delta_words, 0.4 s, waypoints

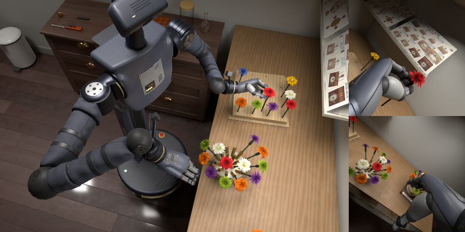R 1 836 318, 0 100 -1, 98 0 -20, 96, tips 15 -12 123, 21 106 124, 4 106 125, -13 107 122, -28 104 102. L 401 935 701, 72 8 -69, -69 7 -72, 4, tips 15 -34 124, 24 -53 125, 7 -53 125, -10 -43 56, -22 -42 51. Base. Camera 2076, -1 84 54, 100 1 0

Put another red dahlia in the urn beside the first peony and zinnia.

R right 0t500500500 L left 52 up 18 near 137 tipnear 2 cw 10 tipleft 10 close 4t501489497i499505498m499505497r500500500l501501501 B500500500
